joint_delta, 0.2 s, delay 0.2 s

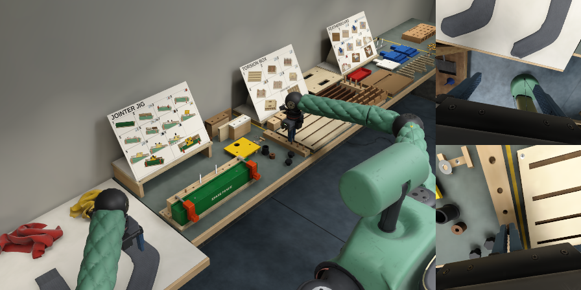R joints 81 66 -84 81 87 -87 14, 822 -632 53, 0 0 -100, 0 -100 0, 6. L joints 102 78 -85 121 101 -103 45, 599 448 274, 0 0 -100, 0 -100 0, 110. Torso joints 631. Base. Camera -220 821 1264, 60 -56 -58, -69 -72 -3

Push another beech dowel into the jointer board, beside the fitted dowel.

R524500519519503457518494 B500500500
